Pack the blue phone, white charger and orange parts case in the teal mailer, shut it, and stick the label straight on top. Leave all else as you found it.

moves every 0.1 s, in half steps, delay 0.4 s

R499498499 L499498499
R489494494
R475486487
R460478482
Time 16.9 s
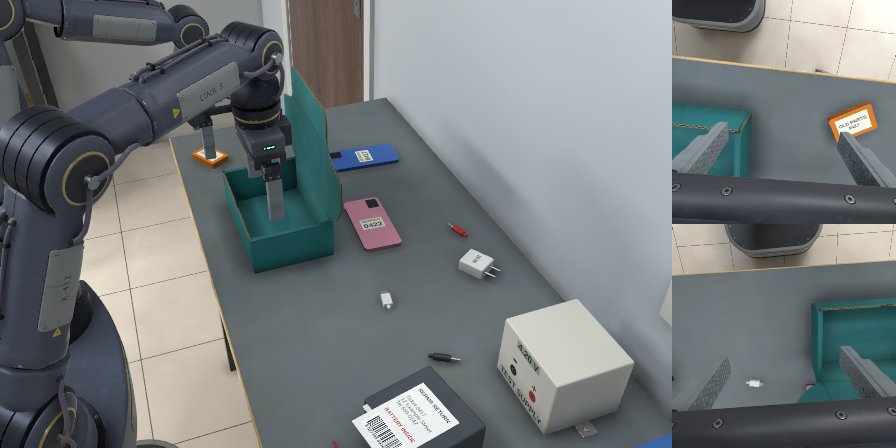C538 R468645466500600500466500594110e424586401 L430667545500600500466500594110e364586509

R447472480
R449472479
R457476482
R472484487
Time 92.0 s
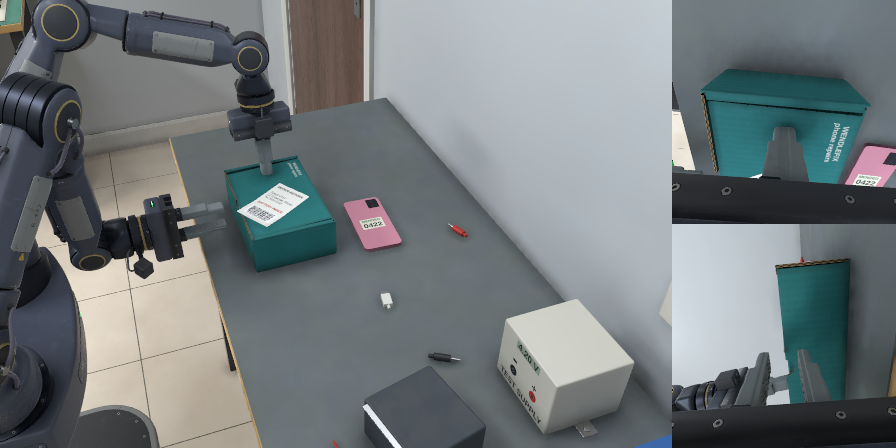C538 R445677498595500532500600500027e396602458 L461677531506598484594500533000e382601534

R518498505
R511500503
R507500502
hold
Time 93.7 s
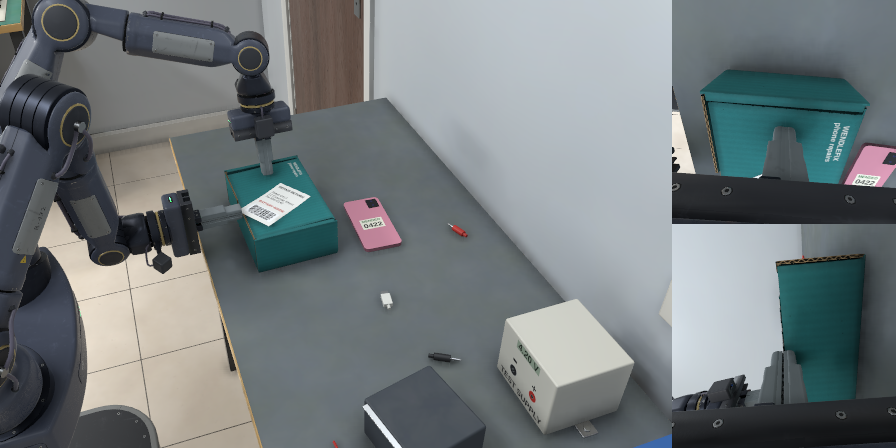C538 R452677500595500533500600500000e399603457 L462677531506598484594500533000e382601534

R501484501
R503478503
R504474504
R504472504
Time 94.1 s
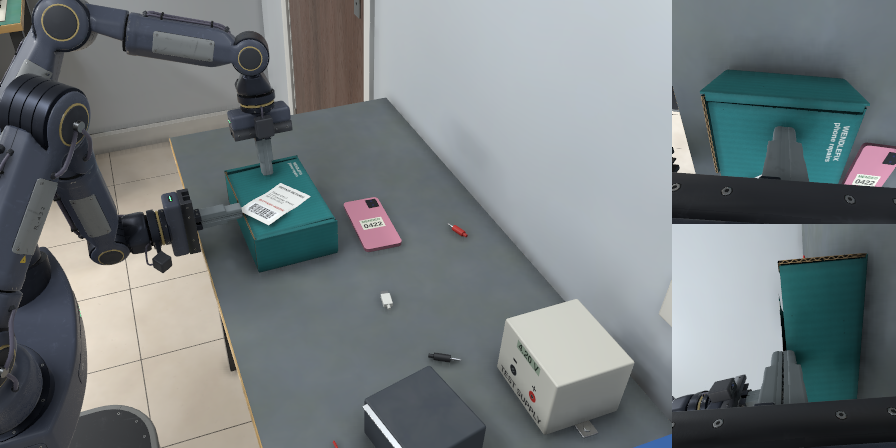C538 R452676500595500532500600500000e399602456 L462677531506598484594500533000e382601534

R504472504
R503478503
R501478501
R500476500
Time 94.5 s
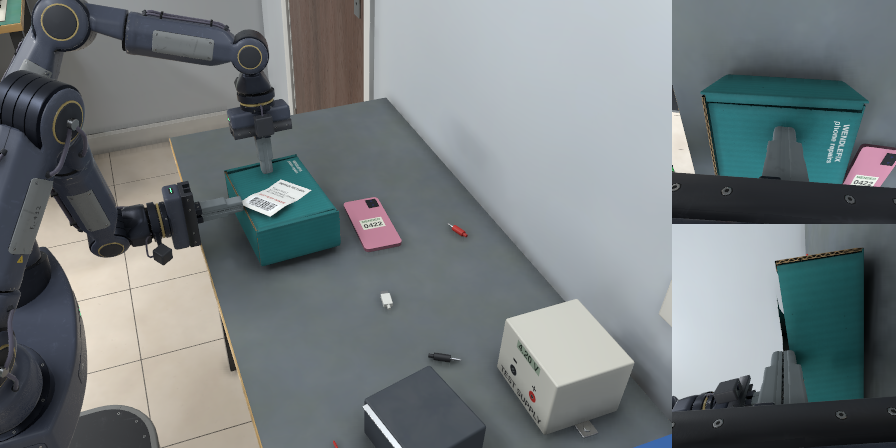C538 R453673501594501533499600499000e398600453 L462677532506599484594499533000e382601534

R499478499
R499482496
hold
hold
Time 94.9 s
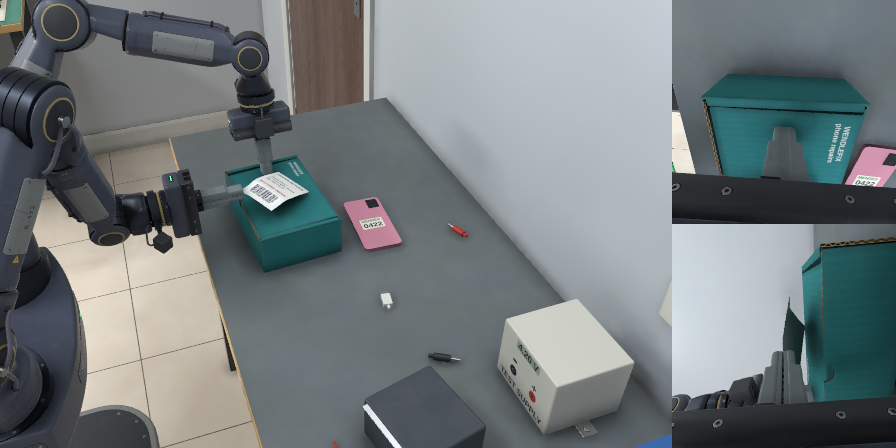C538 R454667502595500533500600500000e397597450 L461677531506599484594500533000e382601534

hold
R500498500 L500492497
R500498503500504500500 L503482497
R500498508500510500500 L511470498
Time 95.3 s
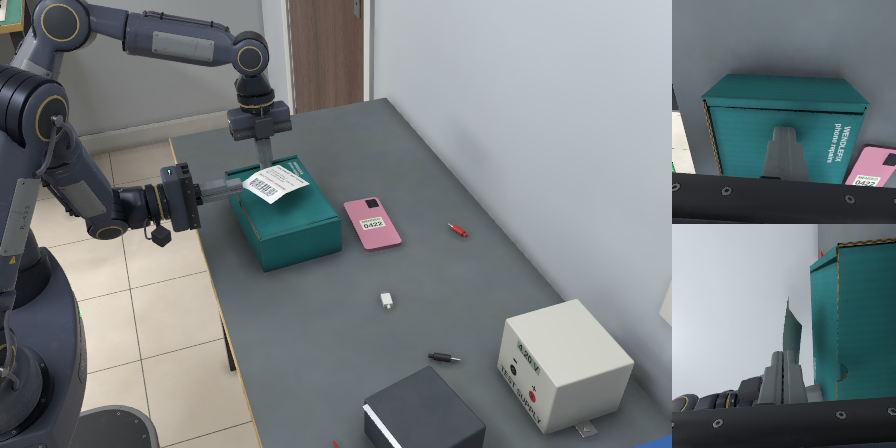C538 R454664502595500533500600500000e396595447 L461677531506599484594500533000e382601534

R499498514500516500500 L520466501500498500500
R500500518500522500500 L528470504500496500500
R500502521500526500500 L534476507500494500500
R500502524500528500500 L532482506501494499500
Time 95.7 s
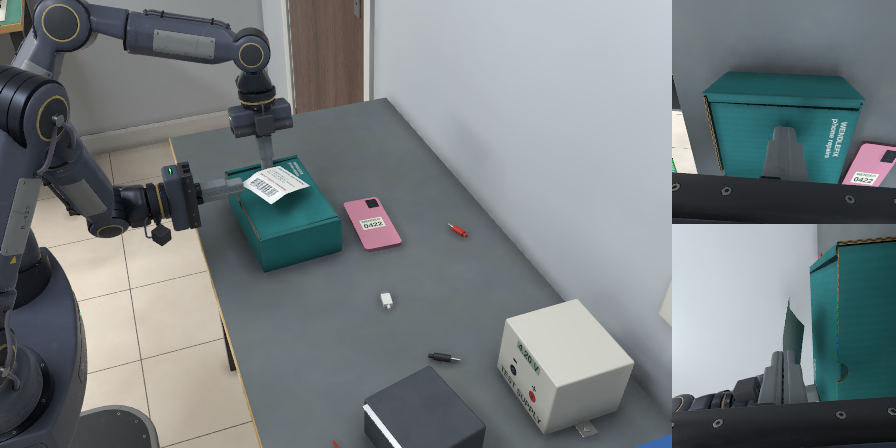C538 R454664503595500530500600500000e396595447 L462675531505598484594500533000e382601534

R500500524500528500500 L524486503501496499500
R499500523501528499500 L513490499
R499500523501528499500
R499504523500524500500
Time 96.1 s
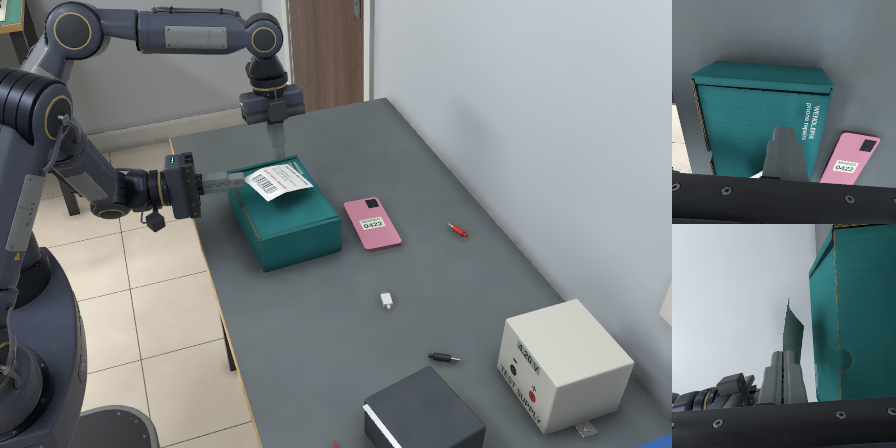C538 R454665508599500513500600500000e394599454 L469669532506598484593500536000e387604533

R498508518500522500500
R498514513500516500500
R498518507500508500500
R499520501500504500500
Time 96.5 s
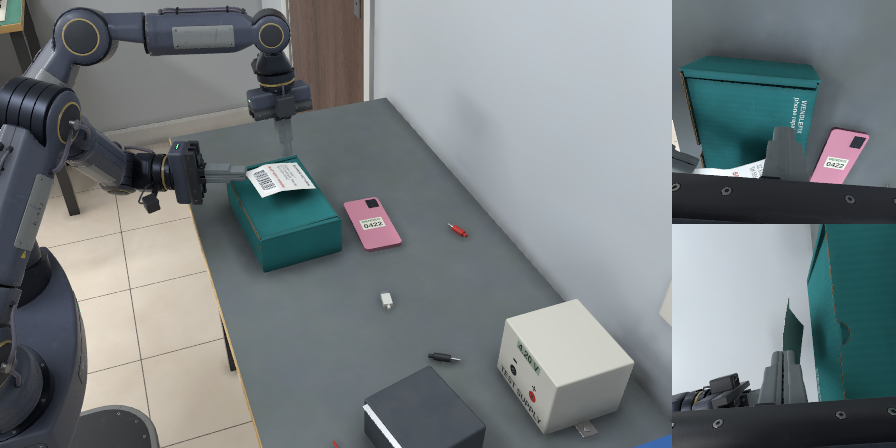C538 R455665513600500492500600500000e392606464 L472668533506599484593500537000e390606532

R499520499
R500516497
R500512497
hold
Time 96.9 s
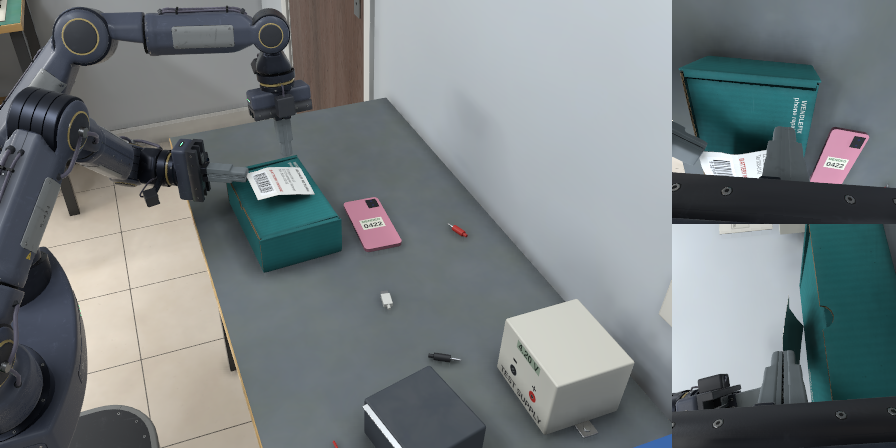C538 R454669516598500481500600500000e392614470 L472668533507599484593500537000e390606532

R499500499
hold
hold
L504500486
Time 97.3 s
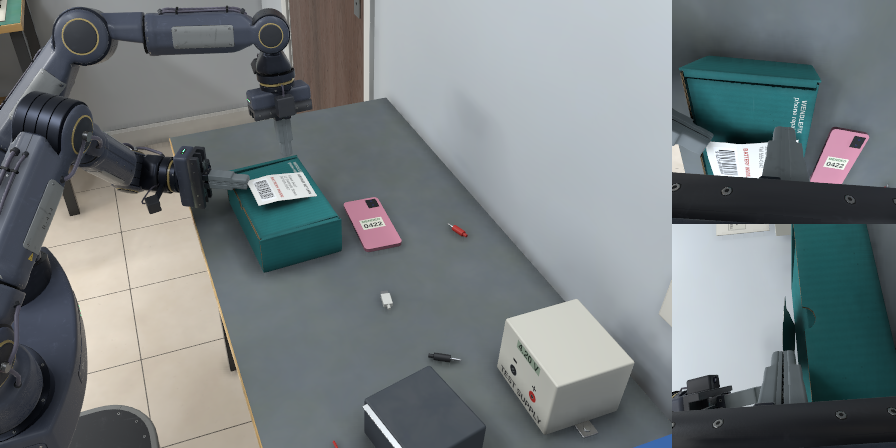C538 R454672516598500481500600500000e392616472 L472668533507599484593500537000e390606532

L510502469
L516504456
L518506449
L518510449
